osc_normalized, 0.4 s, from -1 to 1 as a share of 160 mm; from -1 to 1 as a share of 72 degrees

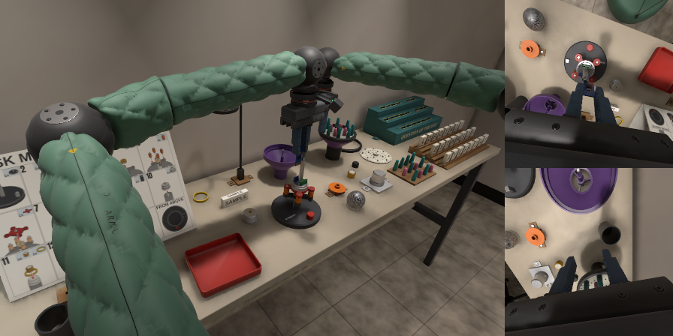R 925 -244 174, 0 1 -100, 95 30 0, 44. L 714 -77 216, -8 -2 -100, -34 94 1, 19. Camera 104 273 587, 80 -28 -54, -32 -95 4

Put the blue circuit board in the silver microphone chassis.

[-0.001, 0.003, 0.001, 0.000, 0.000, 0.000, 0.20, 0.011, -0.049, -0.188, 0.000, 0.002, 0.001, 1.00]
